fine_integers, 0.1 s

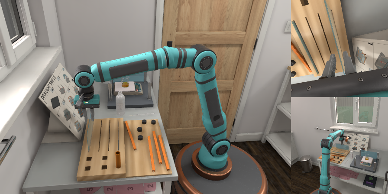R 684 406 933, 0 0 -100, 90 43 0, 20. Base. Camera 154 1159 1572, 27 -82 -50, -95 -33 2
68426,40579,93317,16794,26526,-65,2037,0,0,0

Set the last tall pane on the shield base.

68390,40499,90646,16817,26513,-48,2037,-20,9,0
